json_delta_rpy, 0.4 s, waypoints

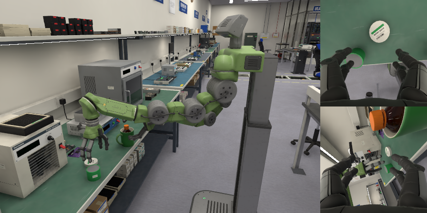R 546 279 963, 82 53 -23, -30 5 -95, 84, tips 18 -50 147, 18 50 147, -18 50 147, -18 -49 146. L 634 459 906, 0 1 -100, -13 -99 -1, 103, tips 18 59 147, 18 -59 147, -18 -59 147, -18 59 147. Camera 70 1233 1451, 28 -90 -33, -96 -29 -1

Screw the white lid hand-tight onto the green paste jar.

{"right": {"position": {"x": 0.0, "y": 0.5, "z": -0.6}, "thumb": {"thumb_x": 0.0, "thumb_y": 0.2, "thumb_z": 0.2}, "index": {"index_x": 0.0, "index_y": 0.2, "index_z": -0.7}, "middle": {"middle_x": 0.0, "middle_y": 0.1, "middle_z": 0.1}, "ring": {"ring_x": 0.0, "ring_y": -0.1, "ring_z": 0.1}}, "left": {"position": {"x": 35.2, "y": -33.4, "z": -27.2}, "rotation": {"roll": -0.4, "pitch": 0.1, "yaw": -38.3}, "grip": 0.87, "thumb": {"thumb_x": 0.1, "thumb_y": 3.2, "thumb_z": -0.1}, "index": {"index_x": 0.0, "index_y": -3.9, "index_z": -0.2}, "middle": {"middle_x": 0.0, "middle_y": -3.9, "middle_z": -0.2}, "ring": {"ring_x": 0.0, "ring_y": 4.0, "ring_z": -0.2}}}
